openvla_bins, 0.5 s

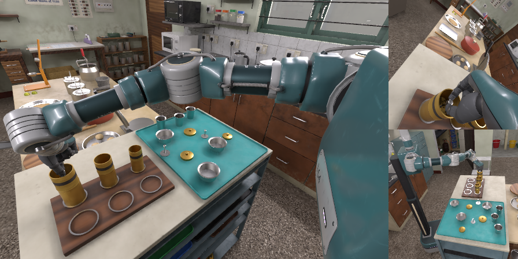R -382 115 525, -5 83 56, -49 -50 71, 2, tips 15 34 124, 16 58 126, 7 45 64, -10 42 57, -21 41 52. Base. Camera 559, 5 -83 -56

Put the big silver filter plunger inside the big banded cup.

128 127 128 128 128 128 16 128 123 129 126 133 129 128 128 128 128 128 128 128 128 128 128 128 128
